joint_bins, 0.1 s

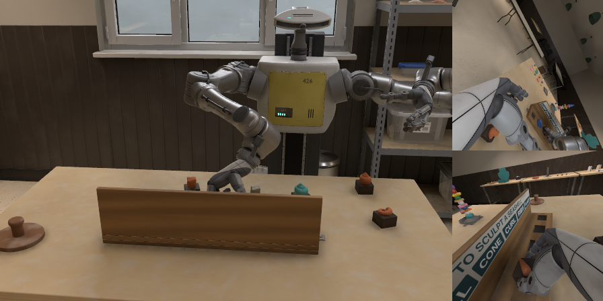R joints 92 33 -83 54 -125 81 -33, 861 -152 53, 62 15 -77, 5 -99 -15, 25, tips 14 20 134, 16 75 135, 7 49 68, -11 47 60. L joints 5 81 20 124 -97 43 -60, 535 290 258, 48 -88 -6, -79 -46 41, 104, tips 9 10 133, 25 -112 135, 6 -113 135, -11 -113 131. Torso joints 551. Base. Camera 1819 17 601, -92 -16 -36, -17 99 -1

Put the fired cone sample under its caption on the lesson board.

129 127 122 137 117 130 142 25 128 128 128 128 128 128 128 128 128 128 128 128 128 128 128 128 128 128 128 255 128 128 128 128 128 128 128 128 128 128 128 128 128 128 128 128
